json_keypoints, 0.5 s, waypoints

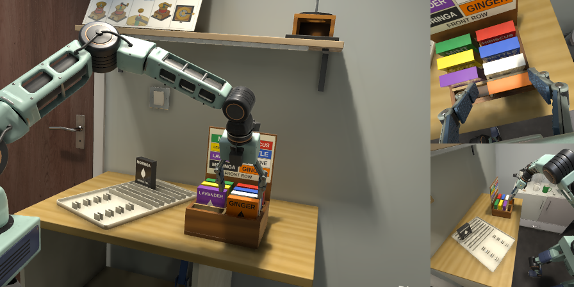R 379 -540 161, 44 -12 -89, -25 -97 0, 99. Base. Camera -654 -468 503, 98 1 -21, 3 -100 8
{"arm": {"points": [325.4, -526.4, 267.4, 393.7, -482.7, 160.7, 363.8, -597.8, 160.8]}, "base": [0.0, 0.0, 0.000]}

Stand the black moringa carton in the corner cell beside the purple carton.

{"arm": {"points": [469.7, -375.4, 279.9, 544.3, -341.5, 173.1, 496.6, -453.7, 173.8]}, "base": [-0.2, 0.0, 0.000]}
